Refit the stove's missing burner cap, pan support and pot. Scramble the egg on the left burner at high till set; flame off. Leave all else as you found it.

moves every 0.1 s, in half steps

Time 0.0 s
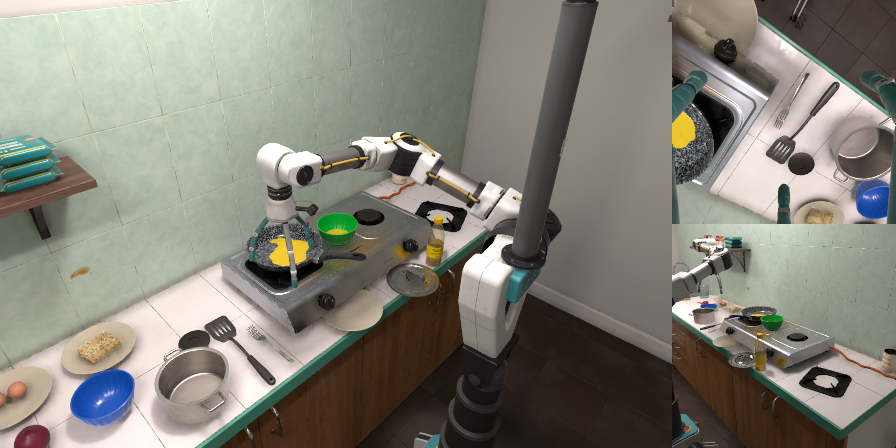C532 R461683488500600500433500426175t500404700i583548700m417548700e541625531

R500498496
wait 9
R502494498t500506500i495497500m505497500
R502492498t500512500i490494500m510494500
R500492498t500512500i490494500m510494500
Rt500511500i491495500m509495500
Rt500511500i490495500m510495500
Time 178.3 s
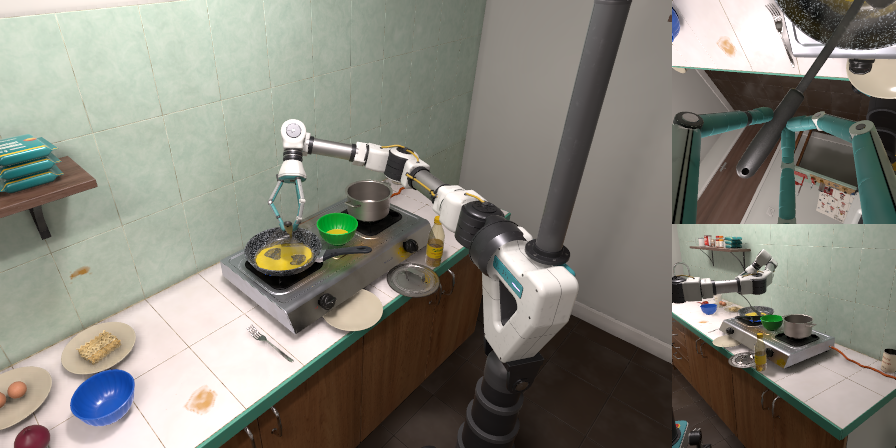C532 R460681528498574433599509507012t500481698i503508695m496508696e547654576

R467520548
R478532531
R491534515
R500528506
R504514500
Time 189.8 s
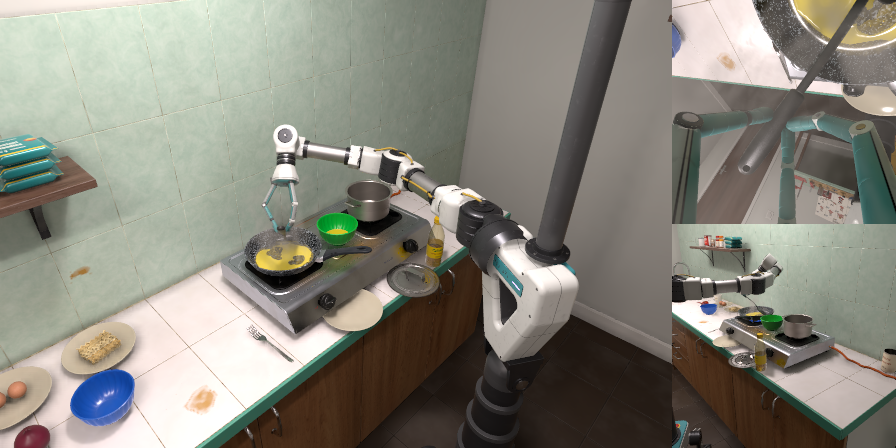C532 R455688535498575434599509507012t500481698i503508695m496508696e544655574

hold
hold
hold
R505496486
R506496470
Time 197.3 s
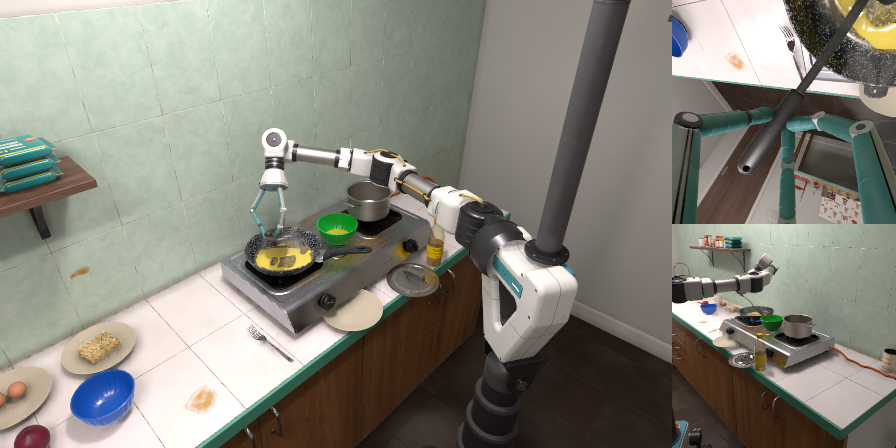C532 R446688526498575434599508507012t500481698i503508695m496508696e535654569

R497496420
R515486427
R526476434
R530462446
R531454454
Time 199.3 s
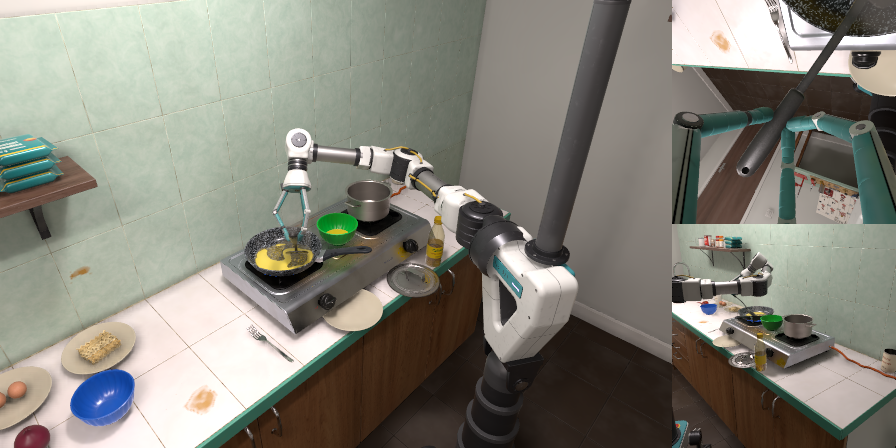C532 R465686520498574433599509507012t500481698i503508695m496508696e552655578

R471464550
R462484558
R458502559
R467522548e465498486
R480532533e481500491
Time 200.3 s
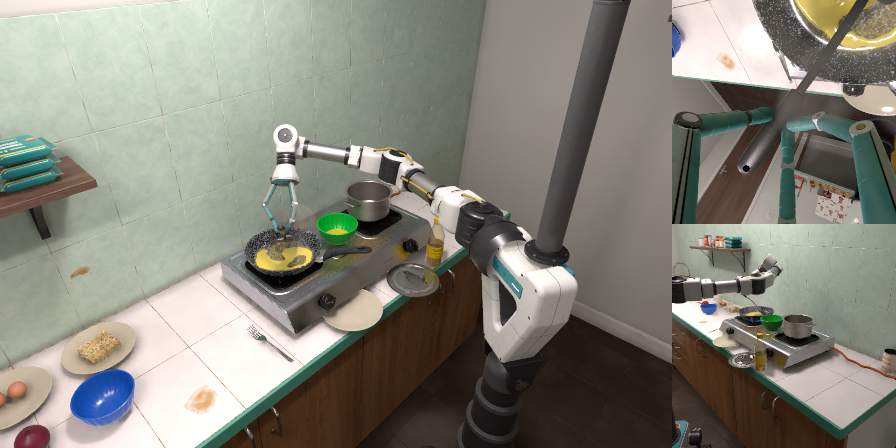C532 R455688536498575433599509507012t500481698i503508695m496508696e544655574

hold
hold
hold
R503496486
R504496470
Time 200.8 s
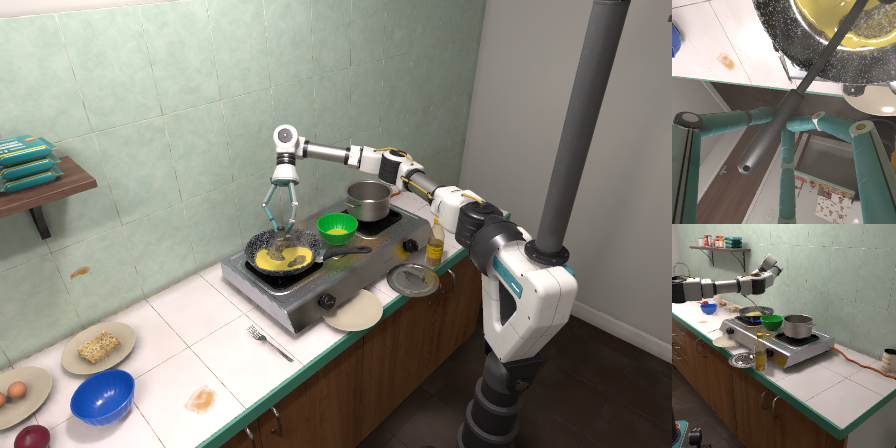C532 R455688535498575434599509507012t500481698i503508695m496508696e544655574

R508496446
R509496428
R510496416
R510494412
R508488416
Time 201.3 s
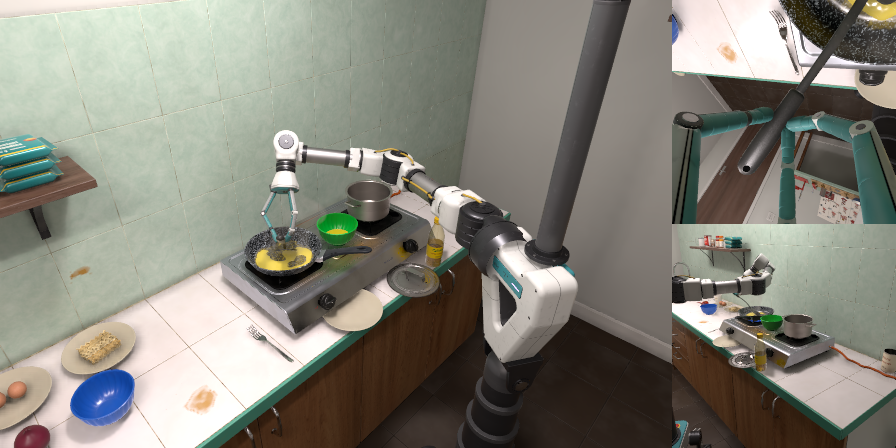C532 R456688521498575434599509507012t500481698i503508695m496508696e544655574

R507478424
R504464436
R502454444
R494466441
R490486439
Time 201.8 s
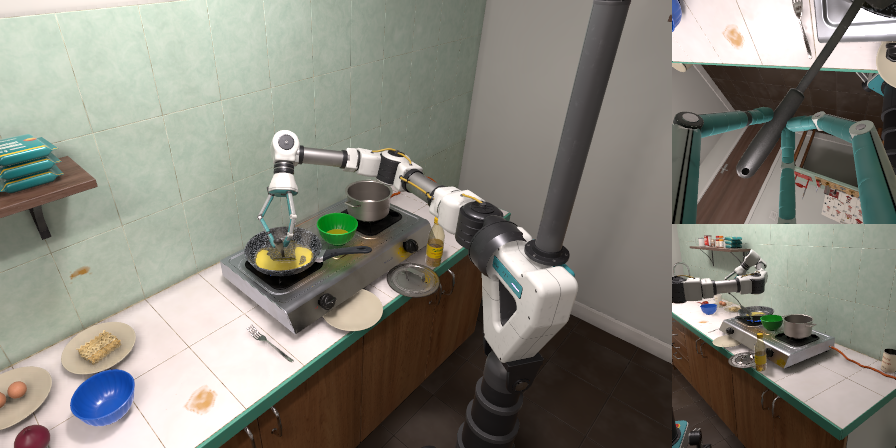C532 R456682508498575434599509507012t500481698i503508695m496508696e541655573

R487514447
R488530465
R482534493
R473528516e485504491
R461514540e479496487
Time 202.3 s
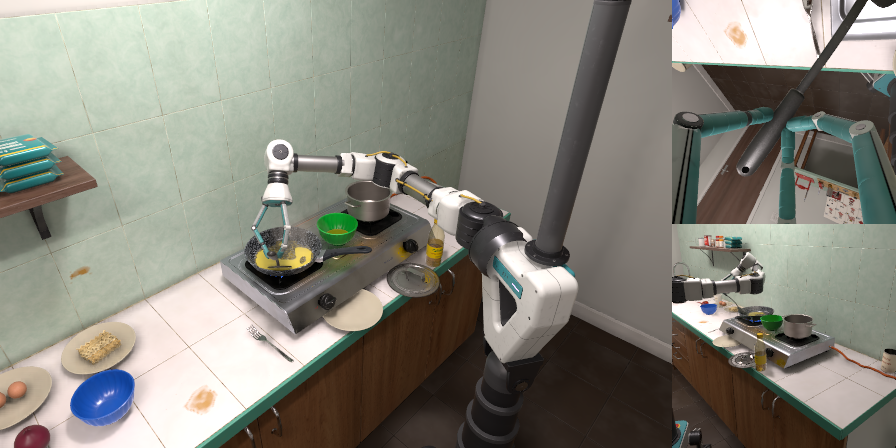C532 R452687501498575434599508507012t500481698i503508695m496508696e537656570

R458504555
R472498566
R489496571
R507484569
R518470561
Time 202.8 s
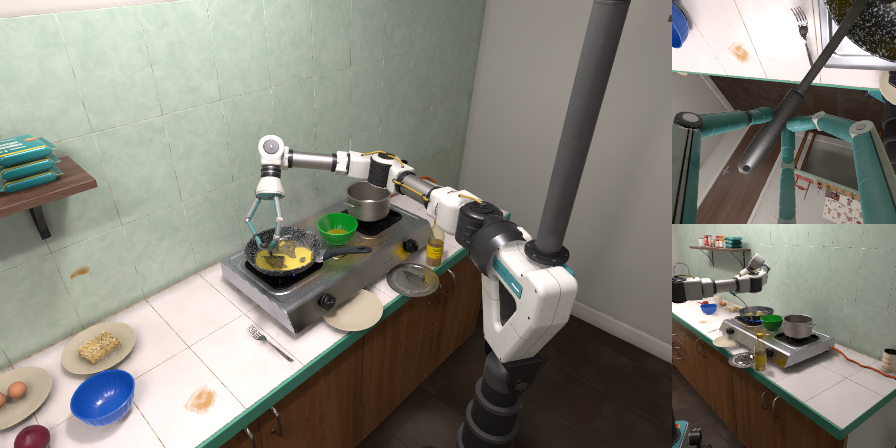C532 R446688515498575433599508507012t500481698i503508695m496508696e535655569

R523458550
R527454544
R539466549
R552484558
R556504556
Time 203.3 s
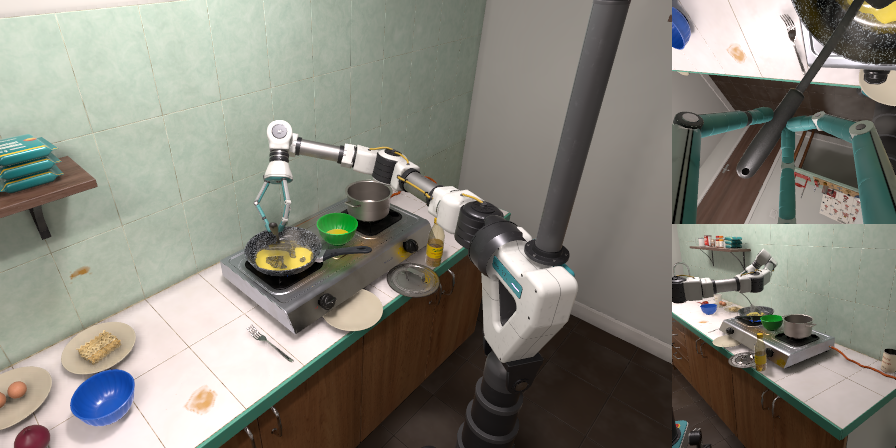C532 R452681527498575433599509507012t500481698i503508695m496508696e540653572

R551518547
R538530525
R530536502
R534528476
R543516455
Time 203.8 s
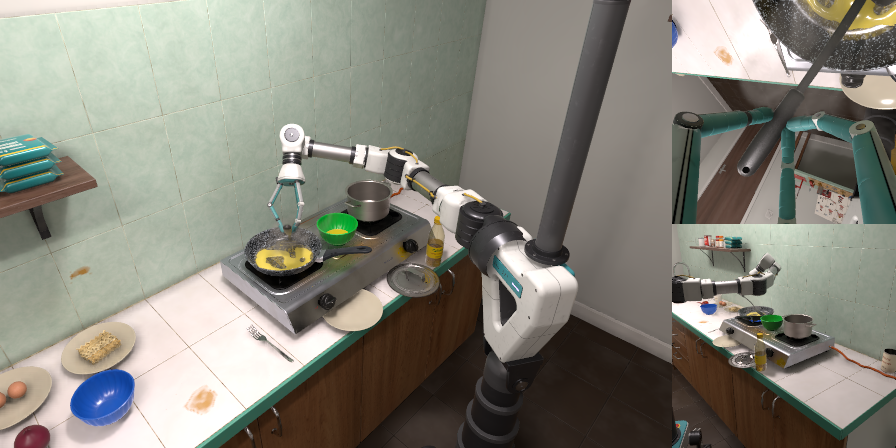C532 R460687532498575434599509507012t500481698i503508695m496508696e549655577

R546504439
R541498429
R521496423
R503492422
R493476429
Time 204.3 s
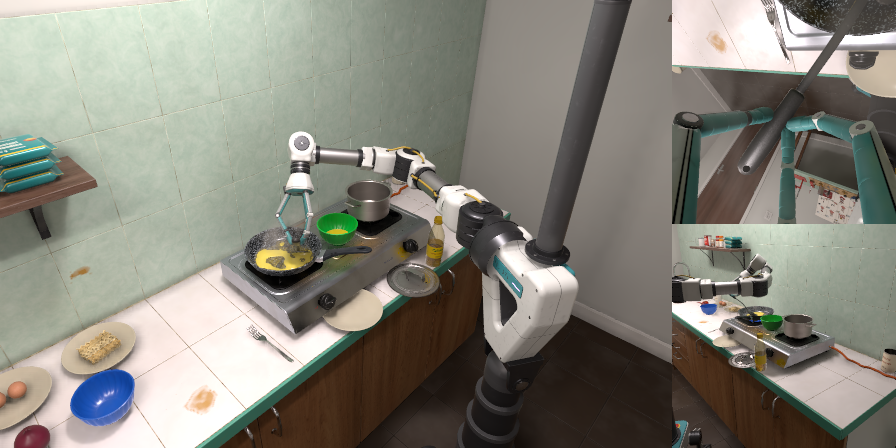C532 R467688518498575434599509507012t500481698i503508695m496508696e554656578

R488462439
R485456447
R480460445
R470478438
R464498434e453494479
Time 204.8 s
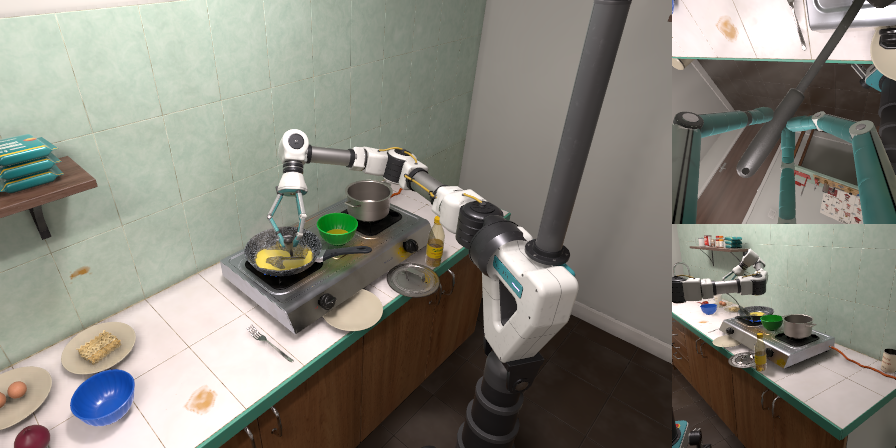C532 R462681505498575434599509507012t500481698i503508695m496508696e546655575

R472520444
R480532463
R493534482
R499528492
hold
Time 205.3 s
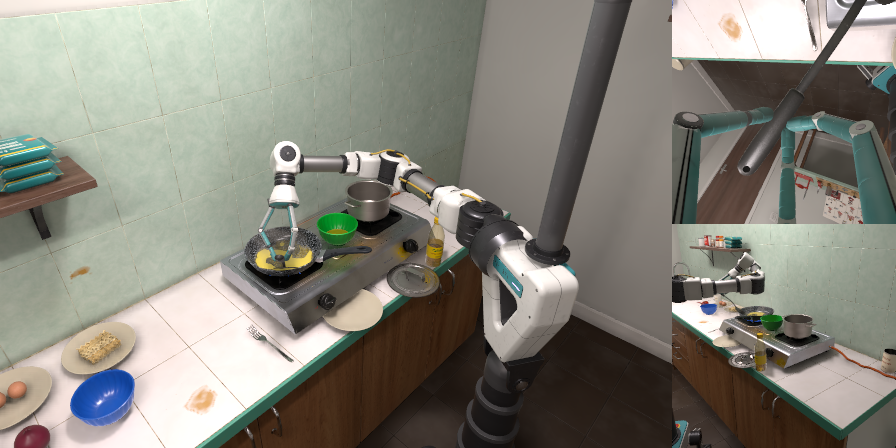C532 R458687497498575434599508507012t500481698i503508695m496508696e541655573

R504504498
hold
R504498498
hold
hold
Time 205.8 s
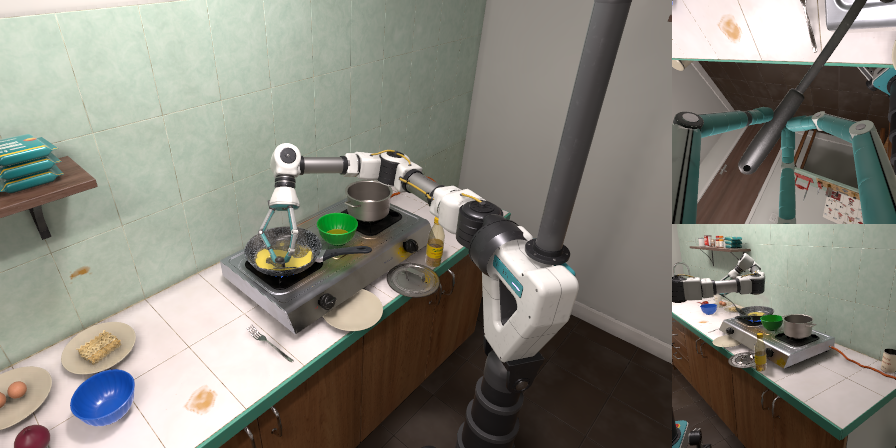C532 R458688497498575434599509507012t500481698i503508695m496508696e542655573

hold
R503496510
R500496526
R499496550
R498498568
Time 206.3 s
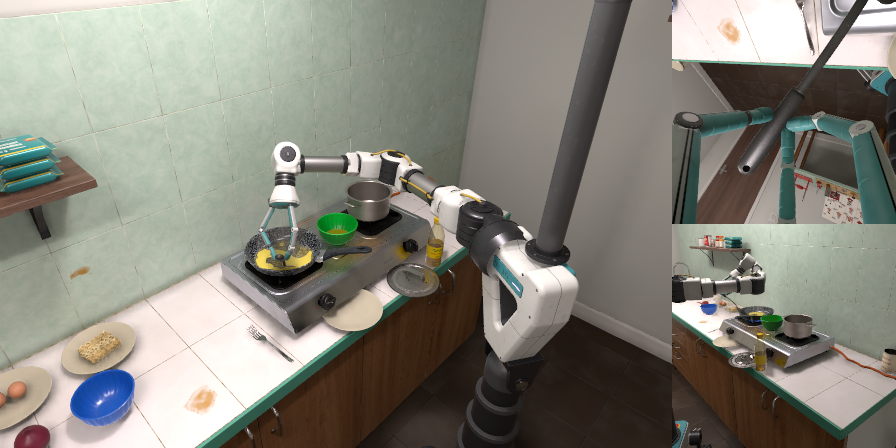C532 R457688501498575434599509507012t500481698i503508695m496508696e542655573

R499498580
R499494582
R499482574
R498470564
R494458554
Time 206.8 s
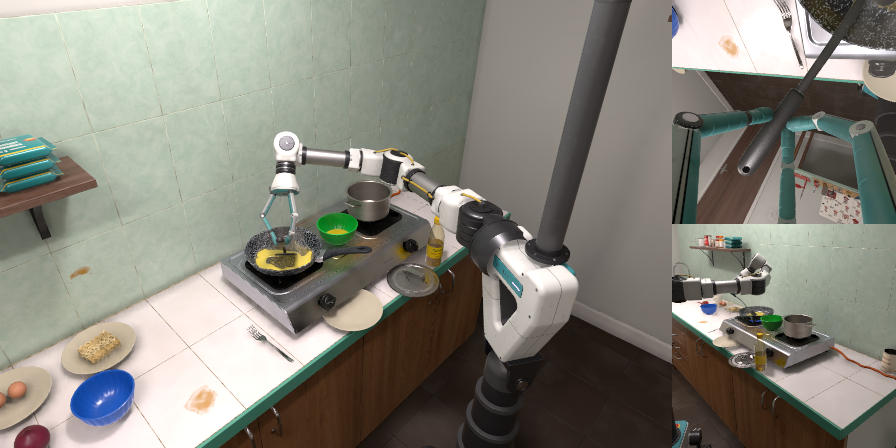C532 R456687517498574433599509507012t500481698i503508695m496508696e544655574

R491456549
R486472555
R482494561
R485518551
R486532529
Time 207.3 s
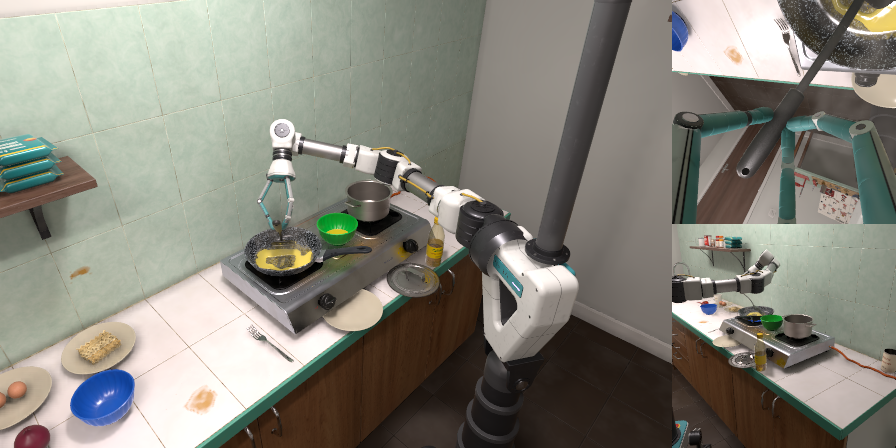C532 R452682531498574433599509507012t500481698i503508695m496508696e540654572

R482534499
R476526474
R467514448e471496482
R466506432e467498478
R479498422e479500485
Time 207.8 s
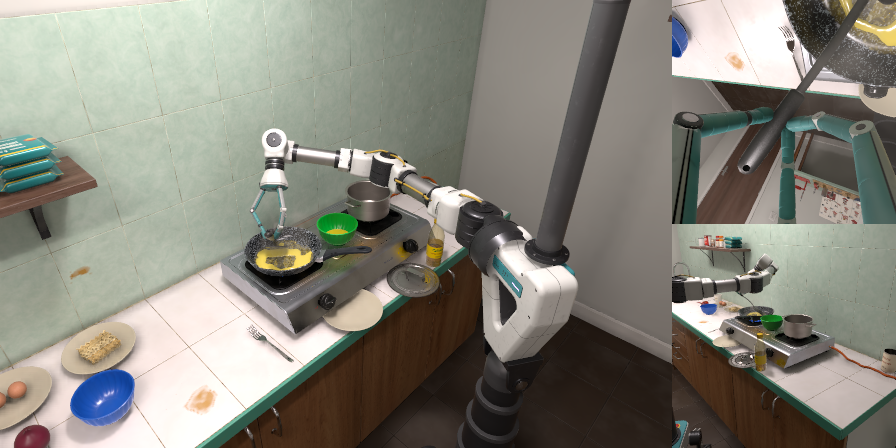C532 R446688526499575434599508507012t500481698i503508695m496508696e535655569

R497494420e490504493
R515486425
R526476434
R530460446
R531452456
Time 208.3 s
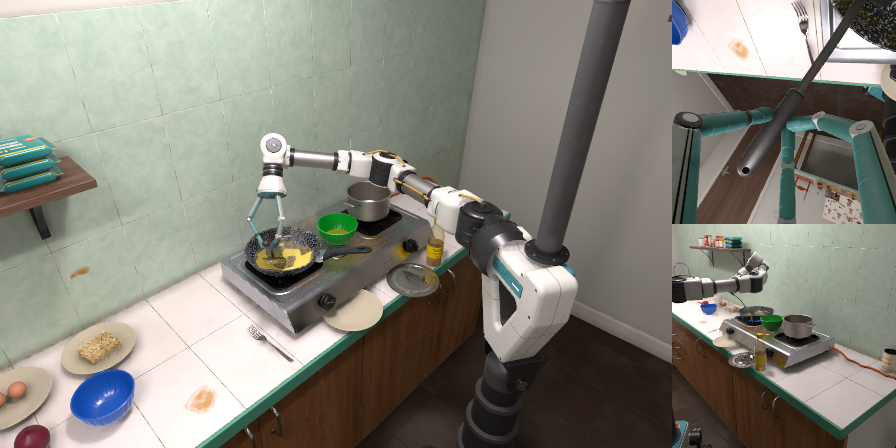C532 R448685511498575434599509507012t500481698i503508695m496508696e536654569

R543462455
R557480452
R563502454
R559516462
R545530479
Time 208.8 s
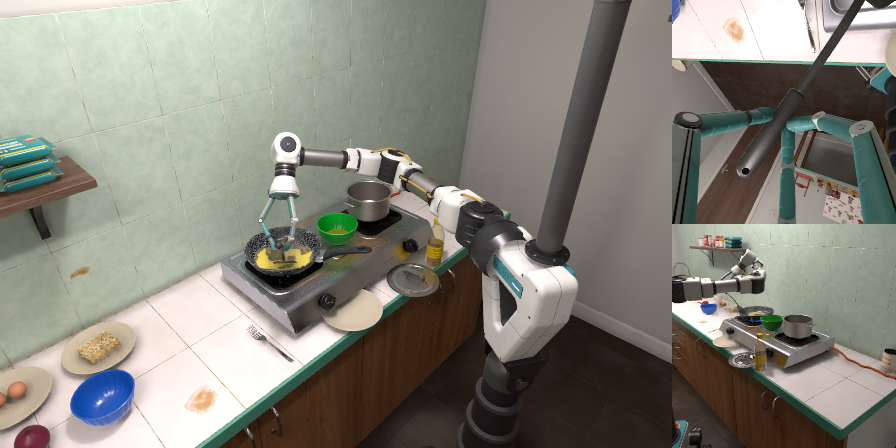C532 R458682501498575434599509507012t500481698i503508695m496508696e542654573

R532534496
R535528520
R539516541
R540506559
R529500570
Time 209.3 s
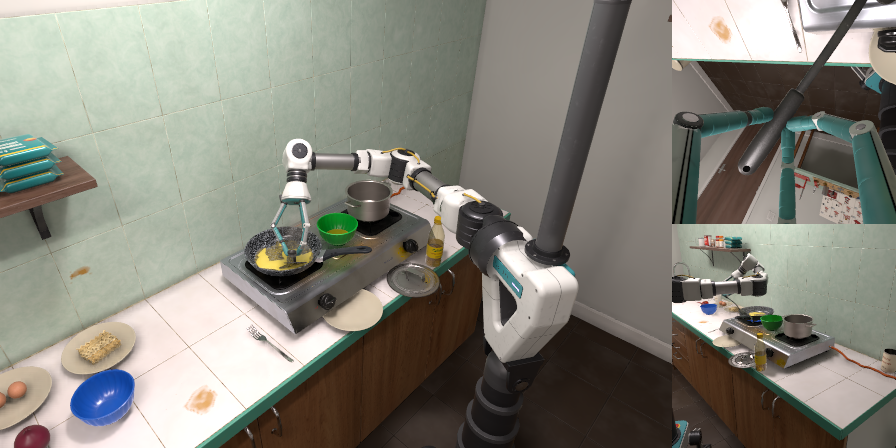C532 R466688506498575434599509507012t500481698i503508695m496508696e552656578

R509496573
R489490569
R482474557
R481458547
R477454547
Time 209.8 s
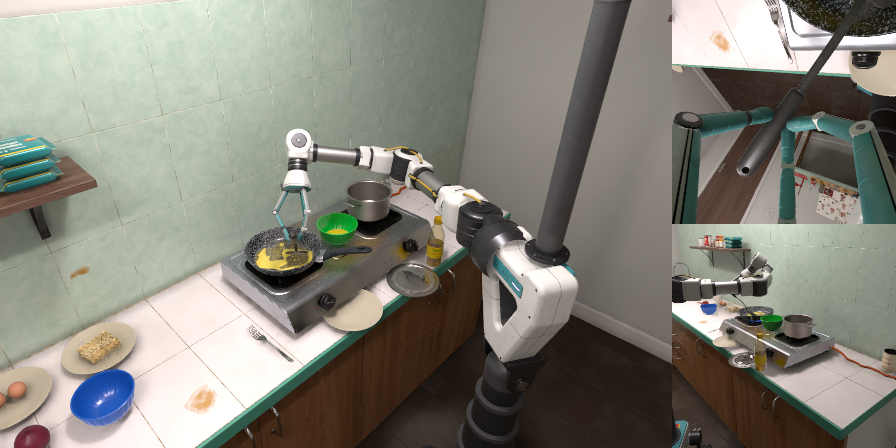C532 R465685521498574433599509507012t500481698i503508695m496508696e552655578

R471464550
R462484558
R458502559
R467520550
R480532533e483502491
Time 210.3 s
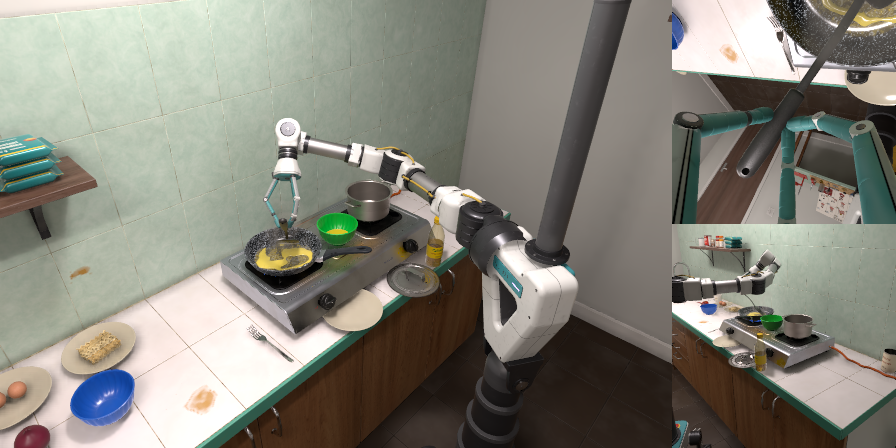C532 R456682533498574433599508507012t500481698i503508695m496508696e544655574

R493534516e492502497
R500526504e500502500
hold
hold
hold
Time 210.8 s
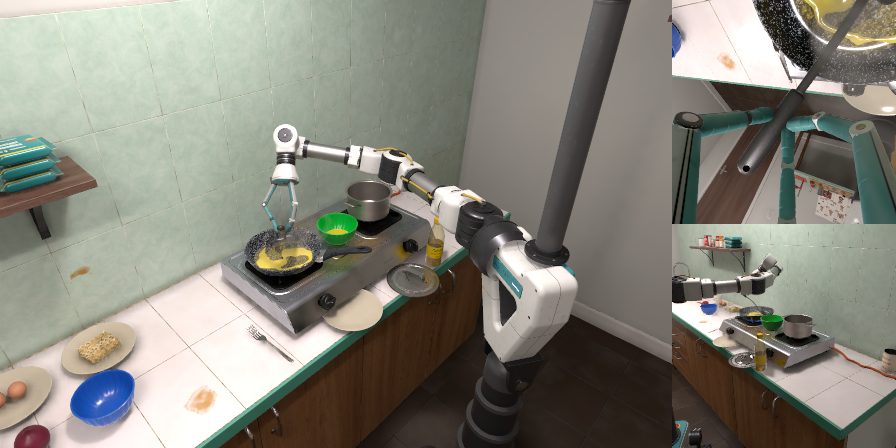C532 R455688536498575433599509507012t500481698i503508695m496508696e544655574

R504498498
hold
hold
hold
R503490492
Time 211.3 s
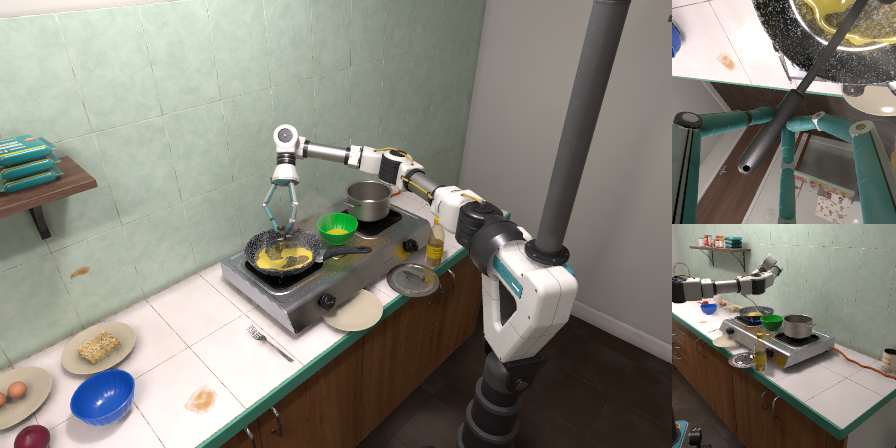C532 R455688536498575434599509507012t500481698i503508695m496508696e544655574

R503482486
R504466476
R504450468
R505432460
R505420452502498500500
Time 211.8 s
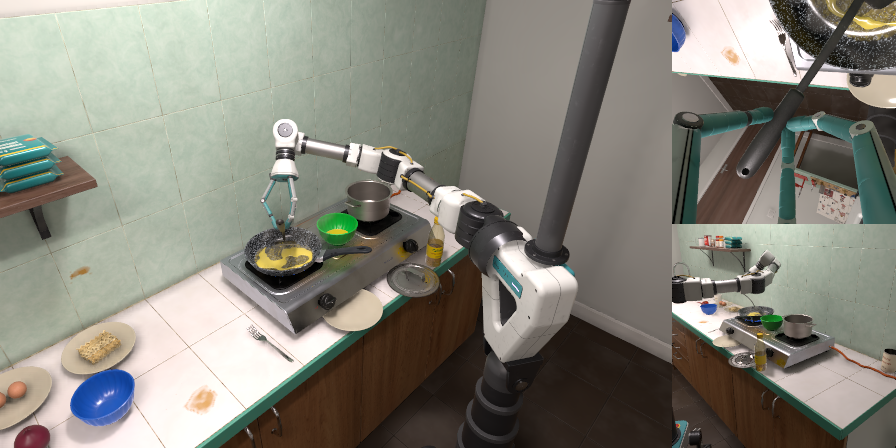C532 R455682532498575434599509507012t500481698i503508695m496508696e542654573

R500426442508494503500
R493442431514490503500
R483474417520484505500
R478504406526478508500
R475530398531472510500
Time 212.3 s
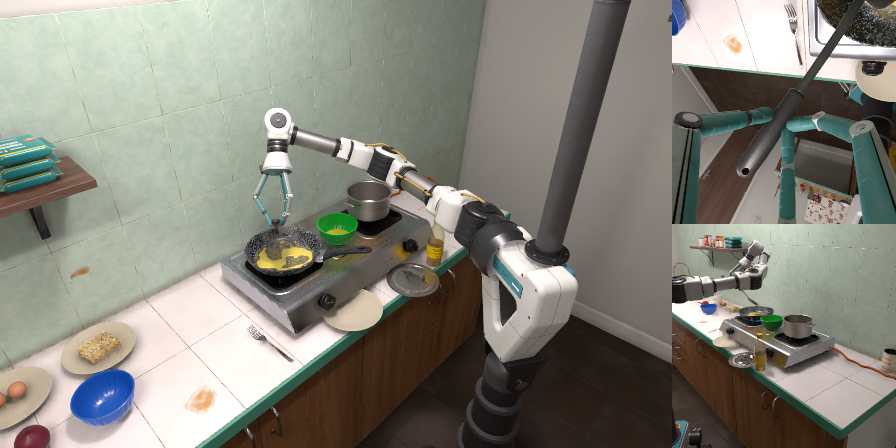C532 R453672516501581442598510517012t500481698i503508695m496508696e533649567

R471544394533470510500
R469552390533470510500e435486446
R471558390533472512500e438486444
R473564394533472512500e438490440
R475572398533472512500e440498438
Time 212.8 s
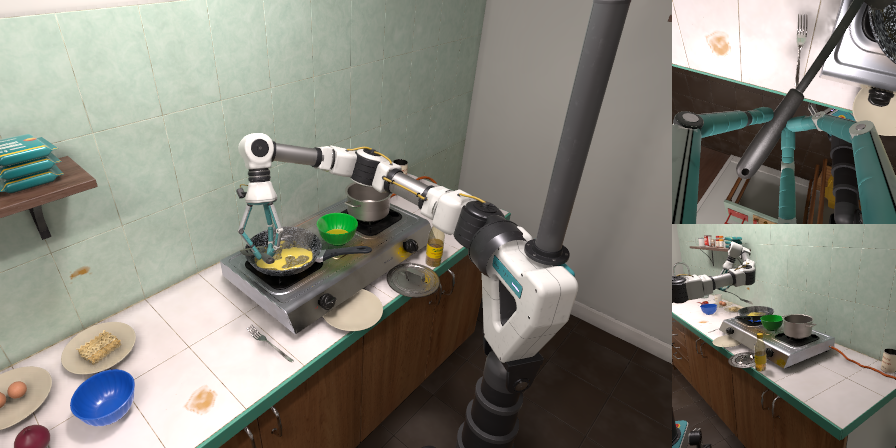C532 R446685495505594465591510541012t500481698i503508695m496508696e519646555

R476584408529476510500e446504440
R479596418526478508500
R485606431522482507500
R488616441520484507500
R489622447518486507500
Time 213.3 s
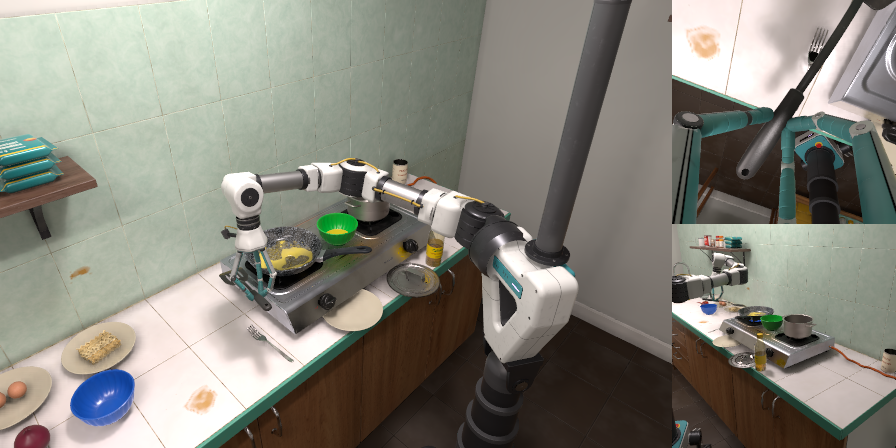C532 R441704480504598483583506555012t500481698i503508695m496508696e509649543

R489624449516486507500
R489624449516486507500
R489624451514488505500
R491616457514490505500
R494608464510490505500
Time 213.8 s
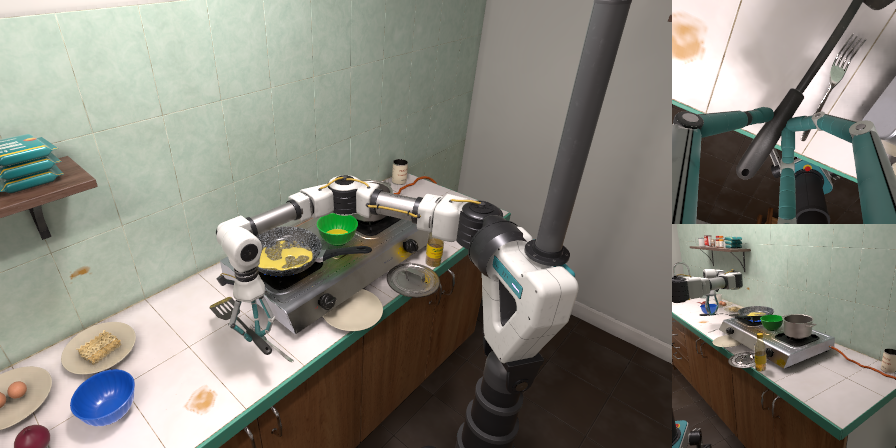C532 R438735469502600496576501565012t500481698i503508695m496508696e502658533

R498592474508494505500
R501580484
R503564492502498502500
R502552496
R502536498
